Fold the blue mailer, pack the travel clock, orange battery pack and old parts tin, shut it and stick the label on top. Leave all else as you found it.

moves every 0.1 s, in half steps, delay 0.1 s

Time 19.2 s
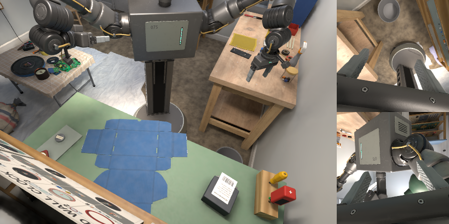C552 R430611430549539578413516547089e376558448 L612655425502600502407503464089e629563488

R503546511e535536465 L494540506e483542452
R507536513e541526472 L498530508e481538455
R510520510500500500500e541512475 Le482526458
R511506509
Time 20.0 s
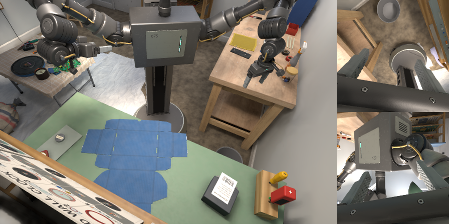C552 R430621430549539578413518546089e376569449 L612664425502600502407503464089e628573488

R505500507499500497500e528496465 B500500504
R505500507e525498468 B500500515
R503500506e528496470 B500500533
Re535494465 L504502509 B500500549
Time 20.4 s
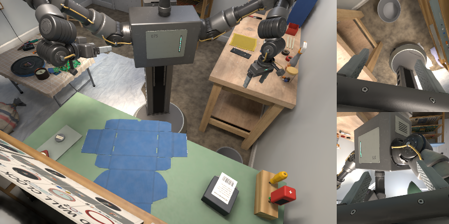C552 R431620428548539579412519544089e376569448 L613664427502600502407503463089e629573490

R510500510 B500500558
L504500514 B500500562
B500500561
L497498505 B500500553
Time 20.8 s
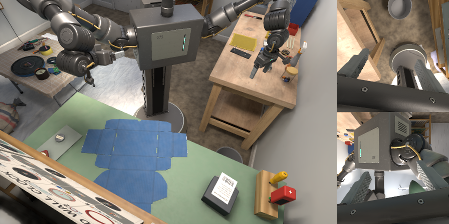C552 R446620419534539586406519528089e388569430 L627665449502600502415503448089e631573514

B500500539
L498502495 B500500521
R505502496500502500500 L500502491 B503500506
R503504495 B514500499
